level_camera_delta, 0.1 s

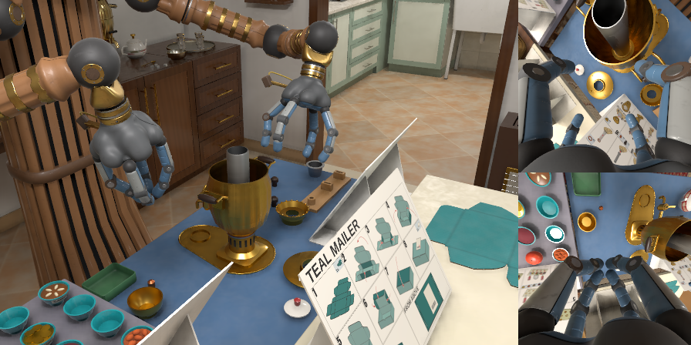R -232 464 853, 14 97 22, 97 -18 17, 13, tips 0 -16 179, 17 0 179, 0 17 179, -16 0 179. L 76 500 1138, -26 90 -36, -84 -2 55, 145, tips 0 83 179, 82 0 179, 0 -82 179, -82 0 179. Base. Camera 1504, -1 45 89, 100 2 0

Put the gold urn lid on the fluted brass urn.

R500500500500500500499t500500500i500500500m500500500r500500500 L512509459502523485525t500512500i513500500m500487500r487500500 B500500500
